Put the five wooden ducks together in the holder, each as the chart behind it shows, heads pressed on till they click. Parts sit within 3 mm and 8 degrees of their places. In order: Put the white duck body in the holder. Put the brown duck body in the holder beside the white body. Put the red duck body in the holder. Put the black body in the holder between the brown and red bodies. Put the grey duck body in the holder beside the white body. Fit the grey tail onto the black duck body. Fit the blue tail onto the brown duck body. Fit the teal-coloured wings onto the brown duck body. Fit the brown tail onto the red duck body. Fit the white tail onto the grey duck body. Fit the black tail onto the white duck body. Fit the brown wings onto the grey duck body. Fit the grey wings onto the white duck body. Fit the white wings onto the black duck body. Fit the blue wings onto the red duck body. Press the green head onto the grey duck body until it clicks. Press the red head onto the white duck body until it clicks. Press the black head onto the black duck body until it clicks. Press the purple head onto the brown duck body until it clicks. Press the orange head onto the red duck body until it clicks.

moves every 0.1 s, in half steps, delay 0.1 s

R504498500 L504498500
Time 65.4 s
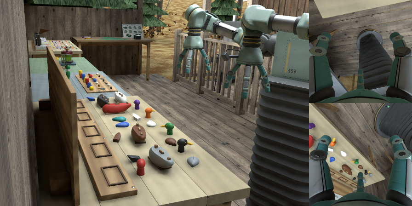C516 R547562621500600500567500426142t500418647i571541647m429541647e568511688 L584563524500600500433500574142t500582647i571459647m429459647e641510482

hold
R504498502500498500500
R502500502498496500500
R502502504496492498500
R500506504496488498500
R500510504494484496500
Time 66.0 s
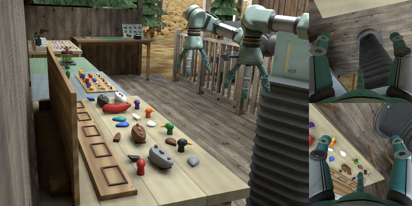C516 R547563621501600499568499427142t500418647i571541647m429541647e568512688 L584563523500600500433500574142t500582647i571459647m429459647e641510482

R500512504492480496500
R500516502490476496500
R500518500488472496500
R500522496488468496500
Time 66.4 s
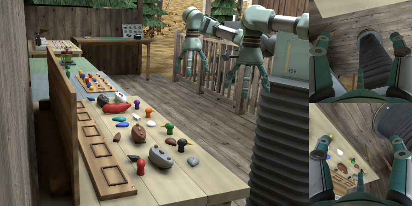C516 R546565621503600495575494434142t500418647i571541647m429541647e568517690 L584563524500600500433500574142t500582647i571459647m429459647e641510482

R500524492486464494500e494540502
R500526486486458494500e488544496
R498528480484452496500e484552494
R498530474482448498500e478556486
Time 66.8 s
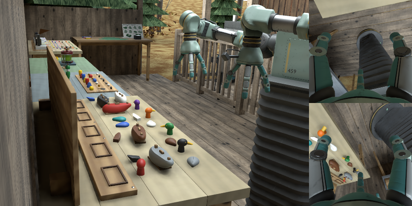C516 R546569620508599489586488450142t500418647i571541647m429541647e568522690 L584563524500600500433500574142t500582647i571459647m429459647e641510482

R501530466482444500500e476560482
R501528460482440500500e472560476
R503526452482434502500e467554465 Le496498504
R501524446482430504500e463548461
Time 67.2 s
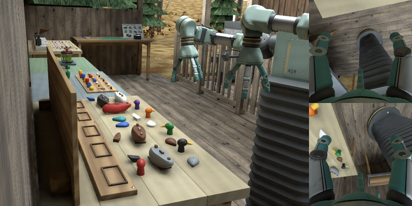C516 R545574615513598483596483479142t500418647i571541647m429541647e565531688 L584563524500600500433500574142t500582647i571459647m429459647e641510482

R501520438480426506500e459540451
R501514432482422508500e455534443
R501508432484422510500e455522439
R501502432486422514500e455510435
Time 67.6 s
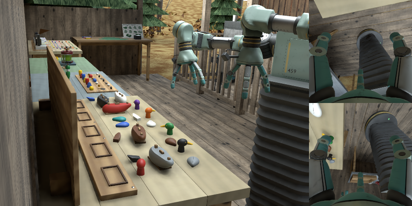C516 R545578606519596479597485519142t500418647i571541647m429541647e559537682 L584563524500600500433500574142t500582647i571459647m429459647e641510482

R499498432488422516500e457496437
R499494434490424518500e459490435
R497488438492424518500e461482433
R497484444494426518500e463472435
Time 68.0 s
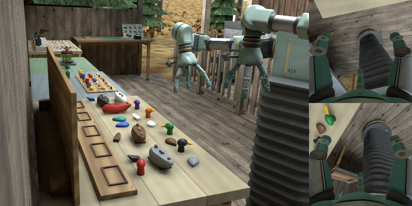C516 R544578595521596481581494559142t500418647i571541647m429541647e552538672 L584563523500600500433500574142t500582647i571459647m429459647e641510482

R495480448496428520500e469464437 Le498502502
R493478454500432520500e473458440
R491476460502436520500e477454442
R491472466504442520500e481452446
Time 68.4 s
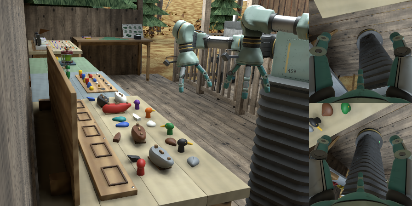C516 R543576587517598486552503586142t500418647i571541647m429541647e547533662 L584563524500600500433500574142t500582647i571459647m429459647e641510482

R488474472504446520500e487450454
R488472478506452518500e491450460
R486470484506456516500e495448466
R488472488506462516500e497452468
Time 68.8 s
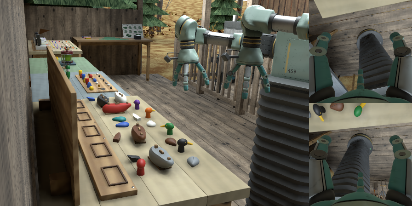C516 R541573582510599493522505597142t500418647i571541647m429541647e545525655 L584563523500600500433500574142t500582647i571459647m429459647e641510482

R488474490506466514500e498456474
R490478492506472512500
R492480494506478510500
R494484496506484508500
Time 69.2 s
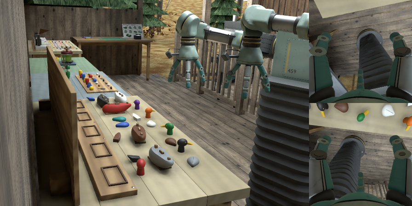C516 R538569580504600497502502600142t500418647i571541647m429541647e544518651 L584563524500600500433500574142t500582647i571459647m429459647e641510482

R498488498
R500492500502494502500
hold
hold
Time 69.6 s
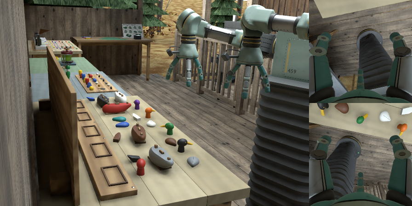C516 R537567580500600500495500600142t500418647i571541647m429541647e544515649 L584563524500600500433500574142t500582647i571459647m429459647e641510482

hold
R504496500
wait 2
R506494500
R508494500
hold
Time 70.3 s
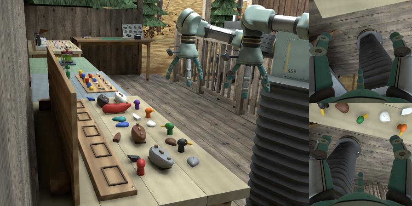C516 R537567580501600500494500600142t500418647i571541647m429541647e544515649 L584563524500600500433500574142t500582647i571459647m429459647e641510482

hold
R504496500
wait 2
B501500499
B505500497
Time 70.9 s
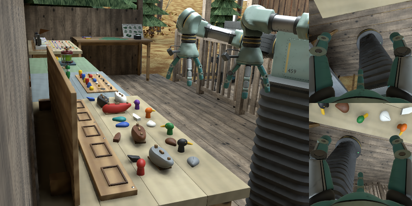C516 R537567580501600500494500600142t500418647i571541647m429541647e544515649 L584563524500600500433500574142t500582647i571459647m429459647e641510482

B512499492
B520499487
B527498482
B534498478
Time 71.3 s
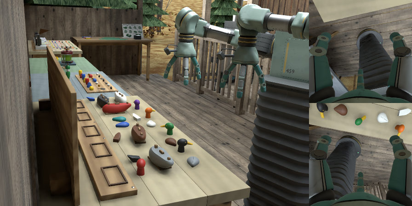C516 R534566580500600500496500600142t500418647i571541647m429541647e542515649 L580562523500600500434500575142t500582647i571459647m429459647e635510480

B540497475
B544497472
B548497469
B551496466
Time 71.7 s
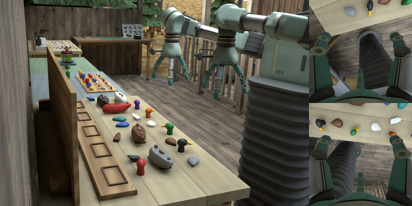C516 R518567580501600500505500600142t500418647i571541647m429541647e534515649 L559563519500600500441500580142t500582647i571459647m429459647e615510474

B553496465
B554496465
B554496465
R504496498 B552496466
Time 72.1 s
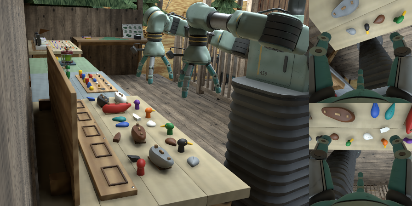C516 R500567583501600500515500599142t500418647i571541647m429541647e523515649 L535563518500600500449500586142t500582647i571459647m429459647e586510467

B550496468
B547497470
B543497472
B537497475
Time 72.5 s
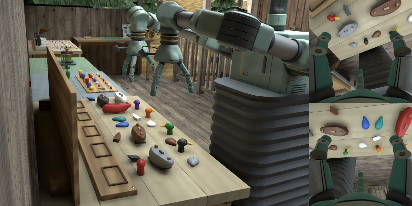C516 R486567586501600500523500597142t500418647i571541647m429541647e512515651 L515563519500600500456500590142t500582647i571459647m429459647e558510463

B531498479
B525499484
B518499488
B510499493
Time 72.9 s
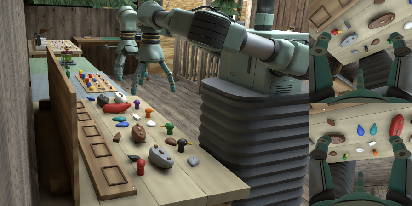C516 R475567590501600500529500596142t500418647i571541647m429541647e506515653 L500563521500600500462500593142t500582647i571459647m429459647e539510462

hold
hold
hold
hold
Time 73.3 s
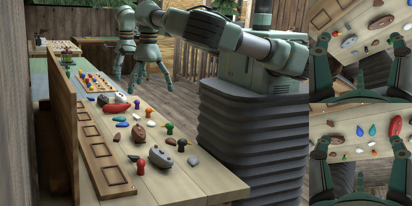C516 R474566590500600500530500595142t500418647i571541647m429541647e505515653 L498563521500600500463500593142t500582647i571459647m429459647e536509462

hold
R494512528500508500500t500502500i498499500m502499500
R493524562500518500500t500511500i491495500m509495500 L502498498
R490540604500528500500t500512500i490494500m510494500
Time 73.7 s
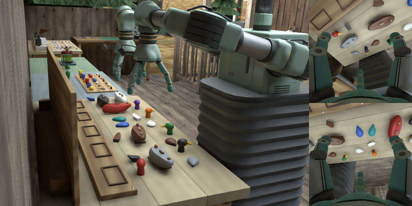C516 R473567592501600500532500595142t500420647i569540647m431540647e505515653 L497563521500600500463500593142t500582647i571459647m429459647e536510463

R488550630500536500500t500510500i491495500m509495500
R483560648500540500500t500507499i491495499m509495499
R479564656502544500500t500506500i491495500m509495500
R477566658502544502500t500505500i491495500m509495500
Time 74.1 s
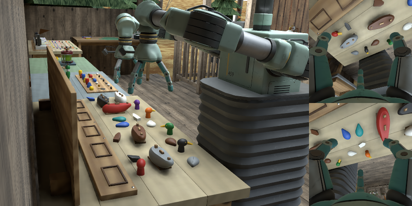C516 R470576612501600499549500587115t500433647i556533647m444533647e513522665 L497563521500600500463500593142t500582647i571459647m429459647e536510462

R479566660502544500500t500506500i490494500m510494500
R479566660502544500500t500507500i496498500m504498500
R481564662502546500500t500508500i496498500m504498500
R479564662502546502500t500508500i498499500m502499500
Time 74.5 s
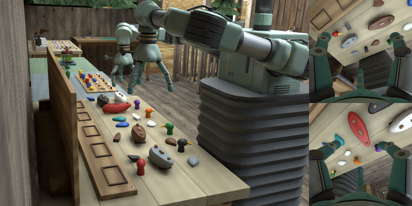C516 R466587637501600500569500573097t500441647i548528647m452528647e524529675 L497563521500600500463500593142t500582647i571459647m429459647e536510462

R479564662502546502500t500501500i492495499m508495499
R479564658502544502500t500499500i498499500m502499500
R481562652502542502500t500502500
R484554636502538502500
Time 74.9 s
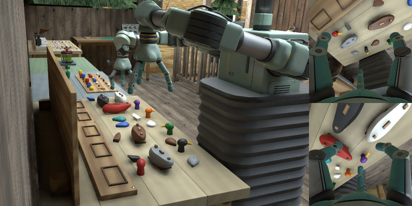C516 R462598663501600500585500553088t500444647i543525646m457525646e531533679 L497563521500600500463500593142t500582647i571459647m429459647e536510462

R486544614502532502500
R493526576
R497512540
hold
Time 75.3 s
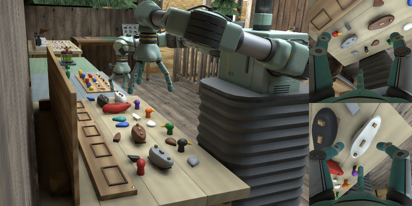C516 R460605680500600500592500539088t500448647i544526647m456526647e530534679 L497563521500600500463500593142t500582647i571459647m429459647e536510462

R502498502500502500500
R504496498
hold
hold
R506516498
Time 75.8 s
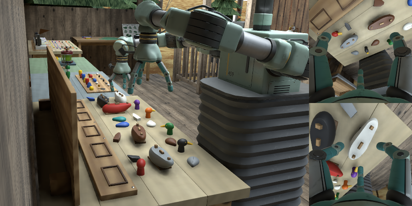C516 R460605681500600500593500538088t500448647i544526647m456526647e530534678 L497563521500600500463500593142t500582647i571459647m429459647e536510462

R508538498500500502500
R508558498
R506564498
R504556498
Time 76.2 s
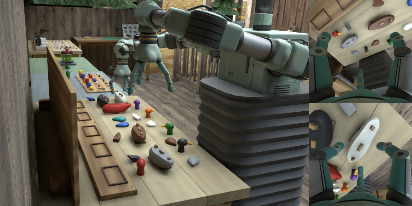C516 R460609681500600500593500538088t500448647i544526647m456526647e530535678 L497563521500600500463500593142t500582647i571459647m429459647e536510462

R502544498
R502526498
hold
R504500498
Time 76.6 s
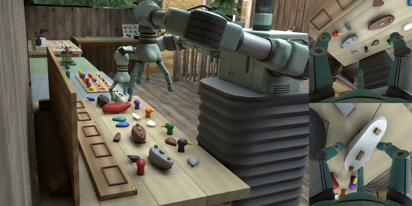C516 R461618681500600500593500538088t500448647i544526647m456526647e528537677 L497563521500600500463500593142t500582647i571459647m429459647e536510462

Rt500504500i497498500m503498500
Rt500505500i496497500m504497500
Rt500505500
Rt500505500i496498500m504497500
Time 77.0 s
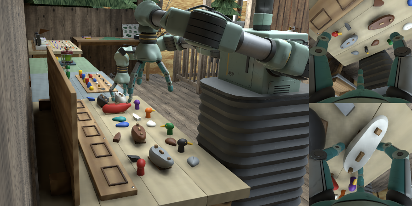C516 R461619681500600500593500538085t500450647i543525647m457525647e528537677 L497563521500600500463500593142t500582647i571459647m429459647e536510462

Rt500505500i496498500m504498500
Rt500505500i496498500m505498500
Rt500505500i496497500m505498500
Rt500505500i495497500m505497500
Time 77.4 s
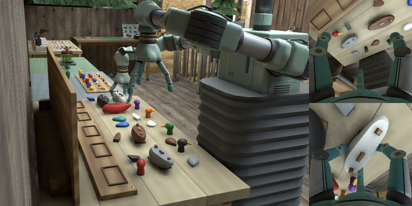C516 R461619681500600500593500538072t500456647i538522647m462522647e528537677 L497563521500600500463500593142t500582647i571459647m429459647e536510462

Rt500500499i495497500m500499500
Rt500503499i498499499m502498499
Rt500507498i495497498m507495498
Rt500508499m508495498
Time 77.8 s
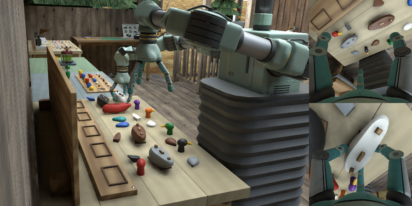C516 R461619681500600500593500538068t500457646i535520647m463522647e528537677 L497563521500600500463500593142t500582647i571459647m429459647e536510462

Ri495496499
Ri497496499m505494499
hold
hold
R502486498 L514504474500492500500t500492500i493504500m507504500
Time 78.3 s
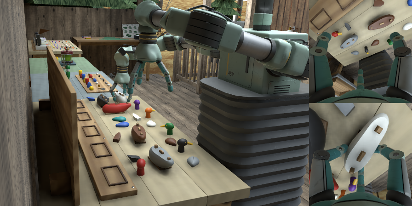C516 R461619681500600500593500538065t500458647i533520646m466521646e528537677 L497563521500600500463500593142t500582647i571459647m429459647e536510462

R502476498 L527512446500484500500t500488500i489506500m511506500
R502454494 L544524411500474500500t500489500i490506500m510506500
R504436486i498496500m504493499 L554530387500466500500t500491500i491505500m509505500
R504428474 L562534369500462500500t500494500i490506500m510506500
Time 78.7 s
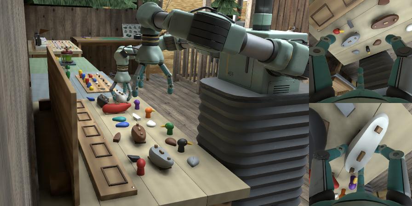C516 R460617681500600500593500538065t500458647i533520646m466521646e529536678 L500565515500600500457500590125t500571647i561465647m439465647e539511456

R505430460 L566538361500460500500t500495500i490506500m510506500
R505440438502502502500 L568540359500458500500t500495500i491505500m509505500
R503450414 L568540359500458500500t500493500i496502500m504502500e598540396
R502466384500502504500 L566538361500458500500t500492500i496502500m504502500e604542404
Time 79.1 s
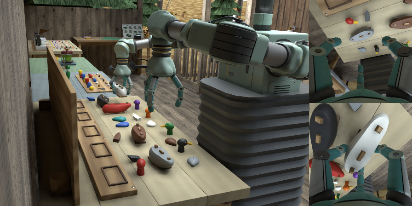C516 R461607676499600500593501538065t500458647i533520646m466521646e531535679 L509571494500600500439500579104t500564647i550471647m450471647e551516437

R502478360i499495499m503494499 L564536367500460500500t500492500i496502500m504502500
R503490342500500504500 L556532381500464500500t500499500i495503500m505503500
R505496332500500504500 L548526401498470500500t500487499i479512497m521512497
R505498328500502504500e437482457 L533516435498480500500t500498500i500501500m500501500e546510475
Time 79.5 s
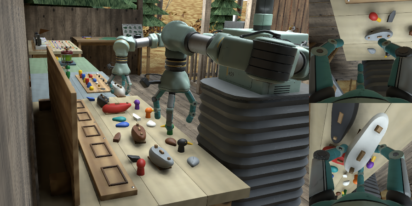C516 R460603659498600500593502537065t500458647i533519646m466521646e529534678 L518576475500600501424499565092t500555647i546473647m454473647e568523422

R505500326500502504500e429480447 L519508466t500501500i502499500m498499500e524506486
R503500328500502504500e421482437 Lt500503500i510494501m490494501
R505502328500502504500e417490427 Li505497500m495497500
R505502326498502506500e415494417
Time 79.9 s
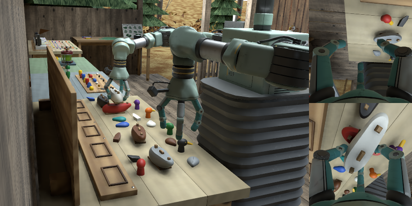C516 R460603629495600501593504536065t500458647i534519646m466520646e519532671 L523579465500600500418500557085t500553647i542476647m458476647e575524418

R505500324
R505500326500502506500 L504498498
R505498326
R505500326500502506500
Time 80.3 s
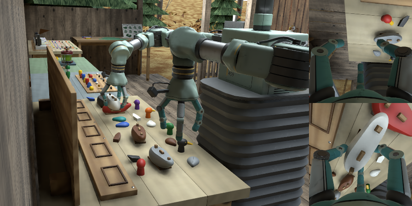C516 R460604602493600501593507535065t500458647i534519646m466520646e505531657 L523579465500600500418500557088t500552647i545474647m455474647e575524418

R505500324
R505502326
R505500326500500504500
R505500326500500506500
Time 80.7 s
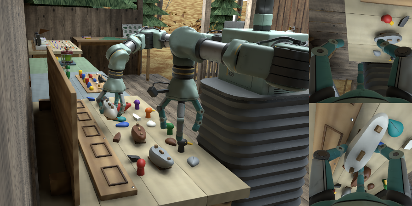C516 R460604574490600501593509535065t500458647i534519646m466520646e493532637 L523579464500600500418500557088t500552647i545474647m455474647e575524418

R505500326500502506500
R505502326498502506500
R505502328498502506500
R505504336
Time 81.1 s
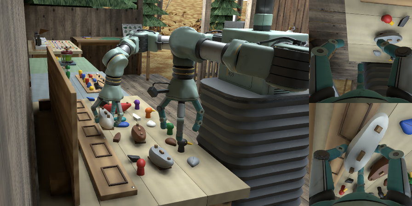C516 R460605546488599502593511534065t500458647i534519646m466520646e486533612 L523579464500600500418500557088t500552647i545474647m455474647e575524418

R505504350500500506500
R506508376
R506510406500500504500
R503512442
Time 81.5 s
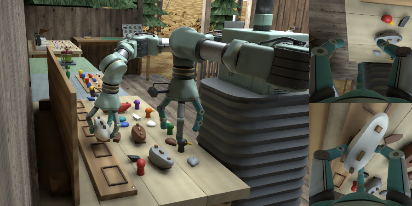C516 R460606521486599502593513534065t500458647i534519646m466520646e486535588 L523579464500600500418500557088t500552647i545474647m455474647e575524418

R503512468
hold
hold
hold
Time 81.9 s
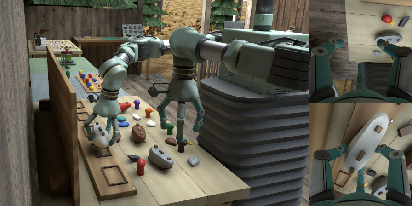C516 R460609513485599502593514534065t500458647i534519646m466520646e487537579 L523579464500600500418500557088t500552647i545474647m455474647e575524418

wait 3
R500498504 L502496504
R500498508 L504494506
hold
hold
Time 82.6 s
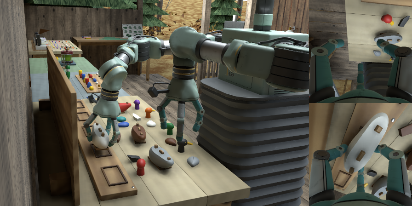C516 R460609513485599502593514534065t500458647i534519646m466520646e487537580 L523579464500600500418500557088t500552647i545474647m455474647e575524418

hold
hold
R504508502
R506518502500500502500
R506524502
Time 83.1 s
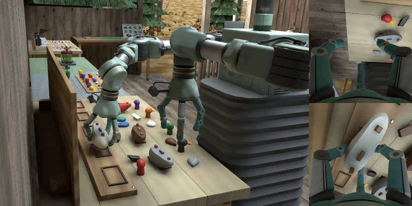C516 R460609514485599502593514534065t500458647i534519646m466520646e487537580 L523579464500600500418500557088t500552647i545474647m455474647e575524418

R504522500
R504514498
R504506496498500500500
R504504498492500498500
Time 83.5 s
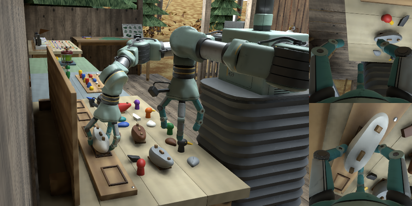C516 R460613513484599502593515534065t500458647i534519646m466520646e488540579 L523579464500600500418500557088t500552647i545474647m455474647e575524418

R502504502488500496500
R504504508488500494500
R506502508494500492500
R504500508502500486500
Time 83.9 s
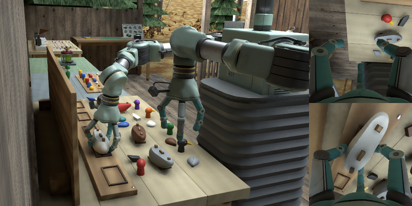C516 R461614513486599497593514533065t500458647i534519646m466520646e487542582 L523579464500600500418500557088t500552647i545474647m455474647e575524418

R500500504506500482500
R496500502506500480500
R496502500506500482500
R498500500
